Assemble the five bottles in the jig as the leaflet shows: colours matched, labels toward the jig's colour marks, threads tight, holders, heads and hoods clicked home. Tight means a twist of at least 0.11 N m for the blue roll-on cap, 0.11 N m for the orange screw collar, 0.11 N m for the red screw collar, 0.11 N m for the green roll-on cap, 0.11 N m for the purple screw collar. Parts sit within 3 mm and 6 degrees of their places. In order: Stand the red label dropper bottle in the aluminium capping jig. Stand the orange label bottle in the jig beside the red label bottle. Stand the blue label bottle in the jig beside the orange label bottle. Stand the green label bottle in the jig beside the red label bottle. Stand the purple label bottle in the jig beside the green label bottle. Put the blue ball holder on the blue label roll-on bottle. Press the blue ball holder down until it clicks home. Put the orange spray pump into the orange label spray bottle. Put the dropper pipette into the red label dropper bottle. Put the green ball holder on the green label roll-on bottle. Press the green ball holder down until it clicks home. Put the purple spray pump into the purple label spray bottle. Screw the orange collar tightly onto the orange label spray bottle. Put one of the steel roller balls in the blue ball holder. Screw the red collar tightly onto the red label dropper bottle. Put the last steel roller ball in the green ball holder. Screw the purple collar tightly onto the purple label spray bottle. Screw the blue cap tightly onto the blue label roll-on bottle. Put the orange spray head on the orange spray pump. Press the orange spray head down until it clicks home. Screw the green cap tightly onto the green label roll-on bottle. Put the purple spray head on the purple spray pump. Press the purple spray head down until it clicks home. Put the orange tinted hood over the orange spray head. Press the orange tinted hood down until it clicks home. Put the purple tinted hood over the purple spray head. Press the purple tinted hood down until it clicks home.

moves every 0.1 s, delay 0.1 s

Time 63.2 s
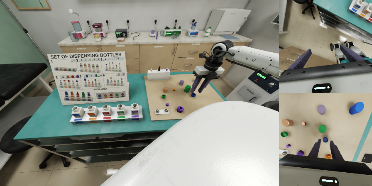C546 R591609359500600500600500506041e624538292 L400561239500600500581500559128e382521171 E464546

R500518500
R500512500
R500505500
R500501500
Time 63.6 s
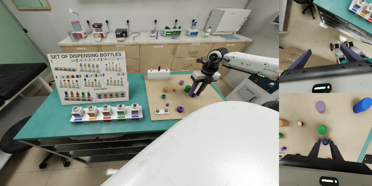C546 R591616359500600500600500506041e624538293 L400561239500600500581500559128e382521171 E464546

hold
R500500500499500500479
hold
hold
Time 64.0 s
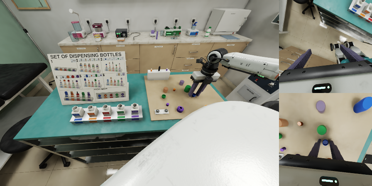C546 R591616359500600499600500506037e624537293 L400561239500600500581500559128e382521171 E464546

hold
hold
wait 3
R497493499
R492485498
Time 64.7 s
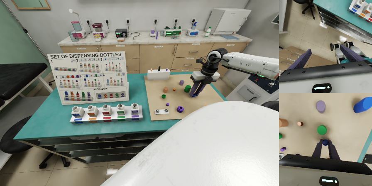C546 R590614359500600499600500506025e624537293 L400561239500600500581500559128e382521171 E464546

R478483495
R462484492
R453487490
R450490489
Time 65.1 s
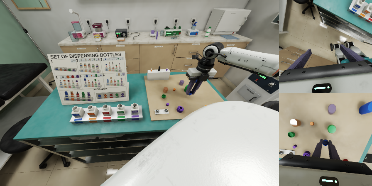C546 R576608356500600500600500506025e622537297 L400561239500600500581500559128e382521171 E464546

R450491488
R450491488
R449491489
R449491488
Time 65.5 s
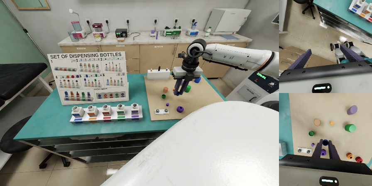C546 R553604351501600500600499506025e615536309 L400561239500600500581500559128e382521171 E464546

R449490488
R450490489
R450491489e468494530 Le500500500
R450491489
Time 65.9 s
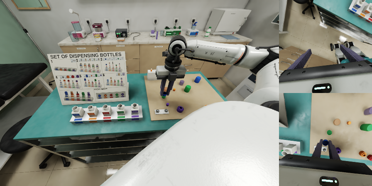C546 R531599345501600499600499506025e602535323 L400561239500600500581500559128e382521171 E464546

R450490489
R450491488
R449491488
R449491489
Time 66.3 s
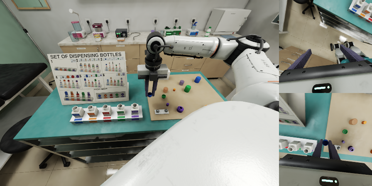C546 R506595339501600499600499506025e583533335 L400561239500600500581500559128e382521171 E464546

R450491489e452492516
R450491489e452491512
R450491488e451490508
R449491489
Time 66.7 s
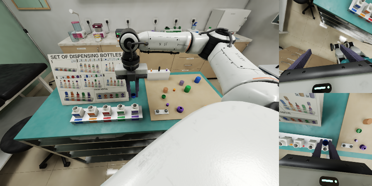C546 R484590334501600499600499506025e561529341 L400561239500600500581500559128e382521171 E464546

R449493489
R449495488
R449498488
R449500489501500501500
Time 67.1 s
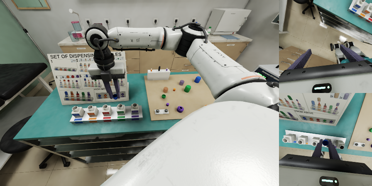C546 R461589329501600499600499506025e538527340 L400561239500600500581500559128e382521171 E464546

R449501489
R449501489
R449501489
R449501489
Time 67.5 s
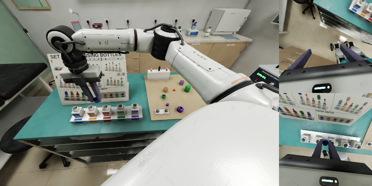C546 R441589324501600499600499506025e515527331 L400561239500600500581500559128e382521171 E464546

R450501489
R453501490
R465501493
R478501497
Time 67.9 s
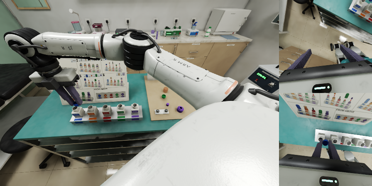C546 R421589319501600499600499506025e496528317 L400561239500600500581500559128e382521172 E464546

R490500500
R497500501
hold
hold
hold
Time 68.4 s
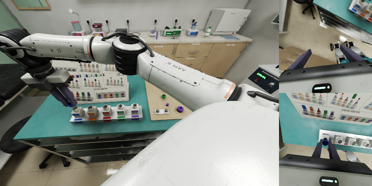C546 R419589319500600500600500506025e494528314 L400561239500600500581500559128e382521171 E464546

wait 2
R500504501
R499509501
R499513501
R500514500
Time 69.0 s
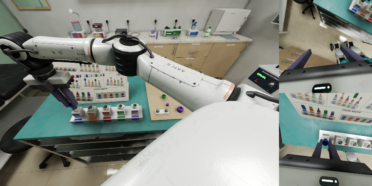C546 R419593320500600500600500506025e494530314 L400561239500600500581500559128e382521171 E464546

R501512500
R500508501
R500506500
hold
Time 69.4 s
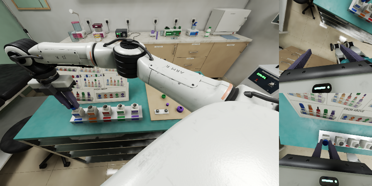C546 R419595320500600500600500506025e494531315 L399561239500600500581500559128e382521172 E464546

hold
hold
R500503500
R500500500500500500513
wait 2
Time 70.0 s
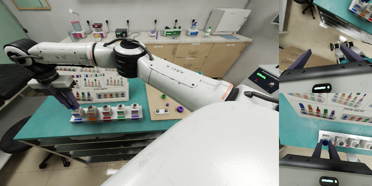C546 R419595319500600500600500506037e494531315 L400561239500600500581500559128e382521171 E464546

hold
hold
hold
R500495500
R500491500
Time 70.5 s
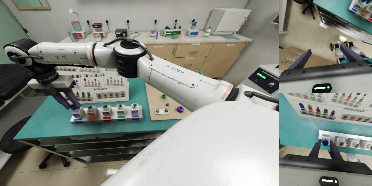C546 R419595319500600500600500506038e494531315 L400561239500600500581500559128e382521171 E464546

R500490500
R500491499
R500494499
R500498500
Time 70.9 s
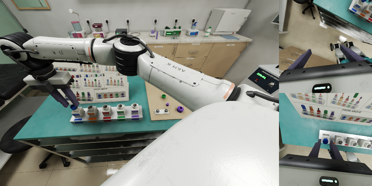C546 R419591319500600500600500506038e494529315 L400561239500600500581500559128e382521171 E464546

hold
R500500500500500500475
hold
hold
hold
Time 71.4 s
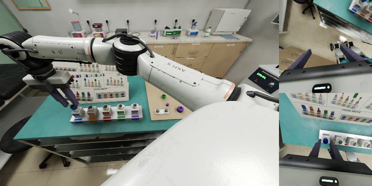C546 R419591319500600500600500506017e494529315 L400561239500600500581500559128e382521171 E464546

R500501500
R500504500
R500508500
R500512500
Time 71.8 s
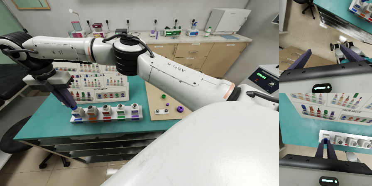C546 R419593319500600500600500506013e494529315 L400561239500600500581500559128e382521171 E464546

R500514500
R500518500
R500520500
hold
